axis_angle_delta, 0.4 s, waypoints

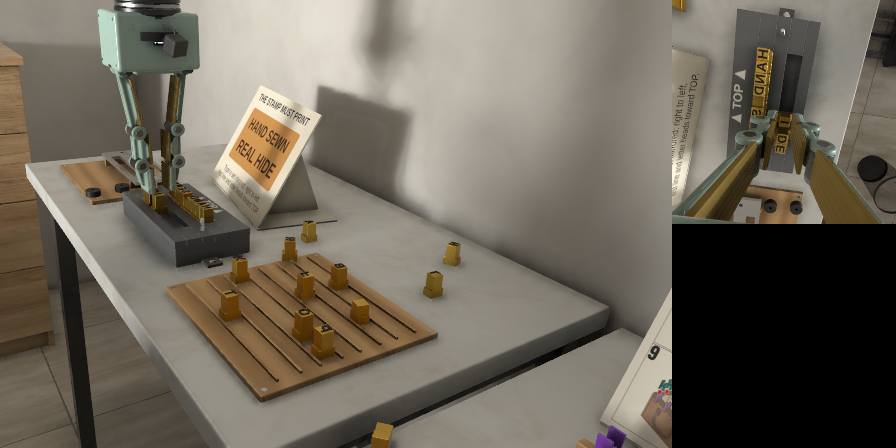R 747 372 85, 1 0 -100, -100 -1 -1, 20. Camera 450 -512 369, 55 75 -36, 82 -57 6

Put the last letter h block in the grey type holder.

position: 7.3 -7.2 1.5; rotation: -0.02 0.01 1.00 24.7; gripper: 2.8
